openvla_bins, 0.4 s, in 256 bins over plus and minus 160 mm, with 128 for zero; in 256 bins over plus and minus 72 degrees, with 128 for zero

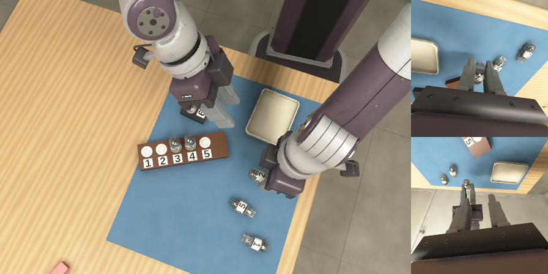R 34 -44 607, 46 49 74, 22 -87 45, 35. L 119 79 700, -19 35 92, -32 86 -39, 21. Camera 756, -1 -28 -96

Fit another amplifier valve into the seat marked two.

152 135 123 125 134 127 94 133 104 116 132 92 139 40
